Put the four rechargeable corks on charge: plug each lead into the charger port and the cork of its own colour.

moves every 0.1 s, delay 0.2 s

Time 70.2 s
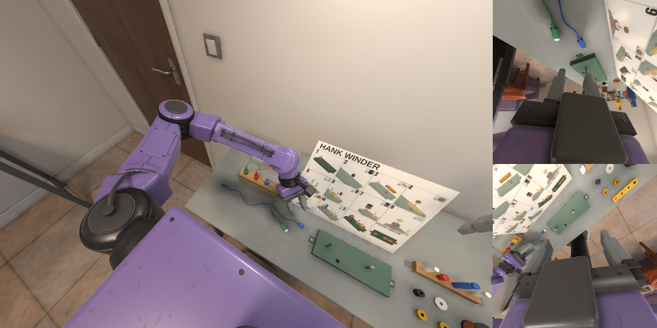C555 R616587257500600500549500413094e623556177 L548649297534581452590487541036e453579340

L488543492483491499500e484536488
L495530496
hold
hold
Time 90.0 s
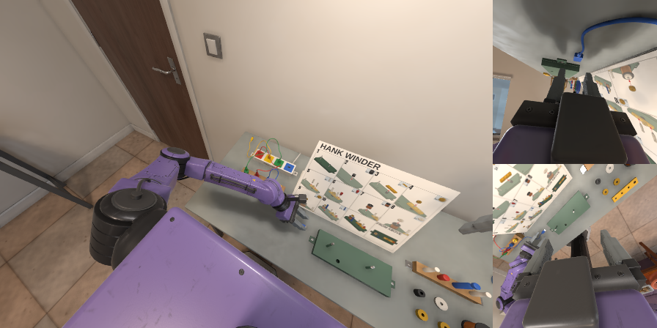C555 R616586257500600500549500413094e624556177 L560670293570563466544500590036e442614327

L499511500e501506496
hold
L500502500
L500501500500500500464
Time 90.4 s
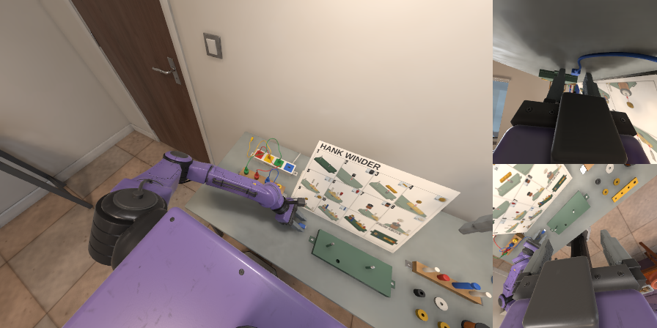C555 R616586257500600500549500413094e624556177 L561676293569564467543500590036e443617325

hold
hold
hold
hold
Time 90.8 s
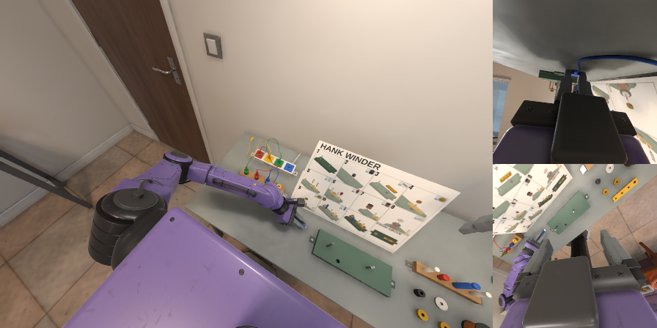C555 R616586257500600500549500413094e624556177 L561677293569564467543500590015e444617325

hold
L500486501
L498471503501501501500
L495453509509507503500
L489444516518514506500e499464522
L482442525527521508500e501456524
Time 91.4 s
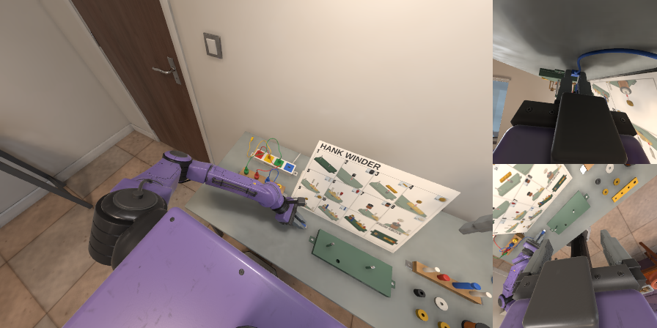C555 R616586257500600500549500413094e624556177 L561674293569564467543500590015e443616326

L477445534531524510500e500452523
L473449541533526511500e498451520
L471452547534526511500e497452516
L470455551534527511500e495455512
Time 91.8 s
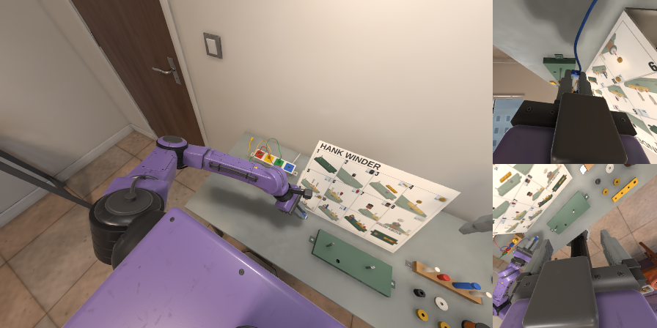C555 R616586257500600500549500413094e624556177 L556656299559576472558484580015e442603333

L471458555534527511500e495459509
L476464560534526512500e497465507
L482471566534526512500e501473505
L491482571534526512500e507482504
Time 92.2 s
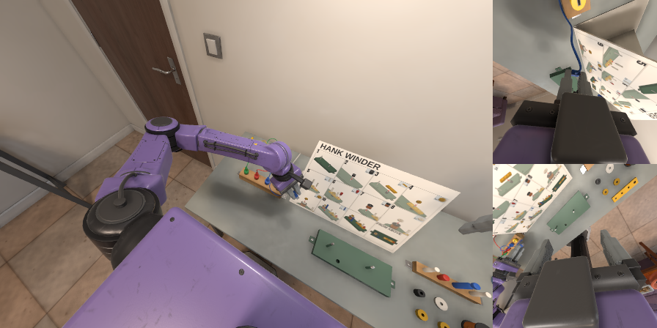C555 R616586257500600500549500413094e624556177 L547642314544589488580467551015e441590337

L500494574534526511500e513491503
L510509572534526511500e519499503
L518521568535526511500e525507502
L524534557535526511500e531516500
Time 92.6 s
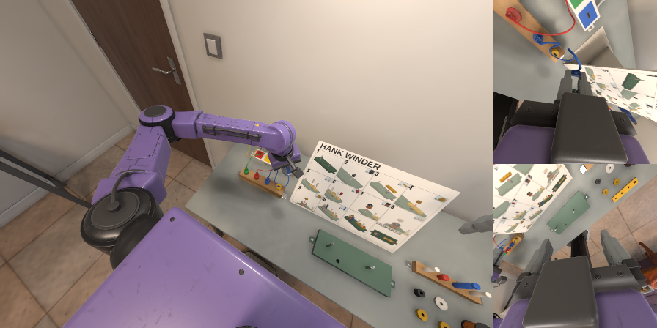C555 R616586257500600500549500413094e624556177 L543635335532594511593466514015e442583339

L528544545535526511500
L525554532535526510500
L521559522534525510500
L513556512526520507500e518526493
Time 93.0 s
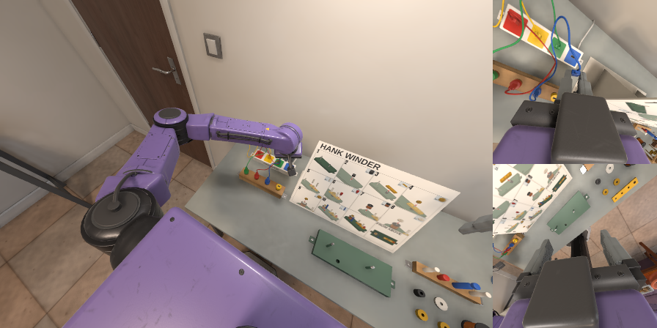C555 R616587257500600500549500413094e624556177 L549644354528589536595479477015e450586339

L507547505516513504500e512524493
L503531502
hold
hold
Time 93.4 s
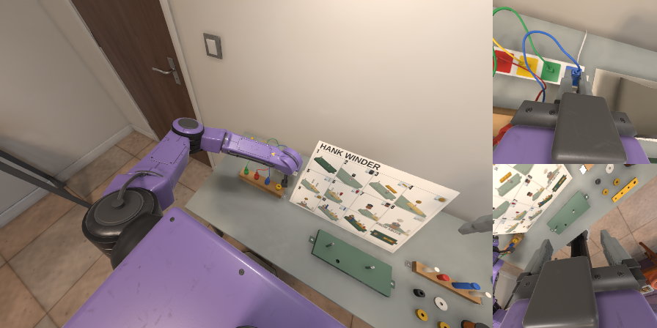C555 R616587257500600500549500413094e624556177 L555661360531578555588498453015e458594337

hold
hold
hold
L499503499500500501500
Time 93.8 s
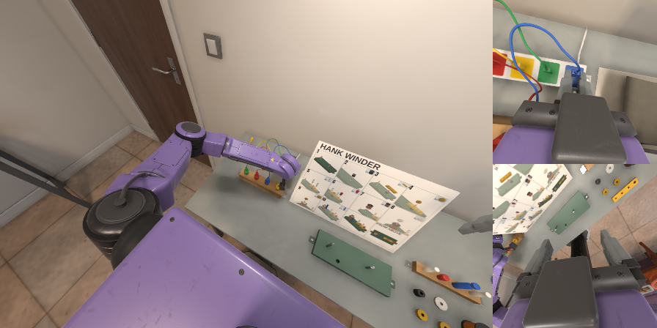C555 R616587257500600500549500413094e624556177 L555665360532577556587500451015e458596337

L499505499
L500507499500501501500
L500508499
L500510500
L499512500
